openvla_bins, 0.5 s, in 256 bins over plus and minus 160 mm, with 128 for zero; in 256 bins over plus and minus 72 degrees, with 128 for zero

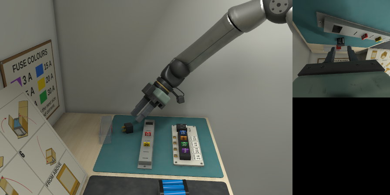R -32 63 933, -67 74 3, 36 35 -86, 39. Camera 464, 1 -93 -37

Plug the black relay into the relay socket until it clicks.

112 155 134 128 126 127 90
